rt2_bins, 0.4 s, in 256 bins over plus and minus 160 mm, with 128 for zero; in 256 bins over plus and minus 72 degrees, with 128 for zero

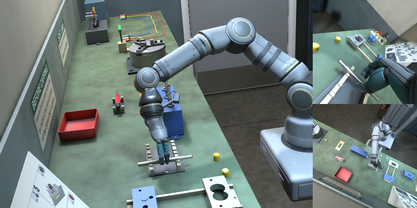R 501 102 43, -3 0 -100, -1 100 0, 21, tips 13 23 105, 17 58 105, 3 57 105. Base. Camera 540 1124 685, -3 -90 -42, -99 9 -11

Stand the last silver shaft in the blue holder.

0 128 128 126 128 128 128 233 128 133 128 128 123 128 128 123 128 128 128 128
